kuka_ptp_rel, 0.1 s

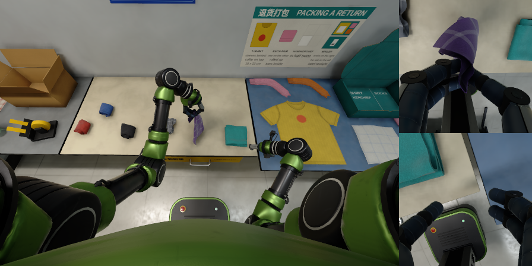R joints 33 -14 119 48 -102 78, 402 -311 891, 28 0 -96, -26 -96 -7, 55, tips 0 -36 145, 12 36 147, -12 36 147. L joints -12 21 103 48 -106 121, 541 23 1025, -1 -11 -99, -5 -99 11, 0, tips 0 6 144, 12 -6 145, -12 -7 143. Torso joints 678. Base. Head 0 62. Camera 97 -1 1665, 47 0 -88, 0 -100 0

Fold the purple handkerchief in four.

R: GRIP(54.9)
L: PTP_REL {A1 -1.00, A2 0.97, A3 -0.43, A4 0.05, A5 -0.21, A6 0.64}
